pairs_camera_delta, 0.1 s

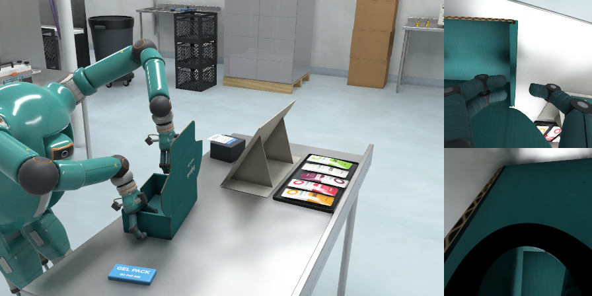R -228 269 1445, 39 91 17, 32 -30 90, 28, tips 0 -24 129, 12 19 125, -12 23 130. L -164 77 1622, 17 92 36, 28 -40 87, 30, tips 0 24 129, 12 -23 131, -12 -23 130. Base. Camera 797, 1 -93 -37

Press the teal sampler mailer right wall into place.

R: position x=-1 y=+1 z=+0 rotation rx=+0.2 ry=-0.6 rz=+0.2 grip=+14 thumb thumb_x=+0 thumb_y=+0 thumb_z=+0 index index_x=+0 index_y=+28 index_z=+12 middle middle_x=+0 middle_y=+0 middle_z=+0 | L: position x=+1 y=+1 z=+0 rotation rx=+0.0 ry=+0.0 rz=+0.1 grip=-1 thumb thumb_x=+0 thumb_y=+0 thumb_z=+1 index index_x=+0 index_y=+0 index_z=+0 middle middle_x=+0 middle_y=+0 middle_z=+0 | base forward=+0 left=+0 turn_left=+0.0
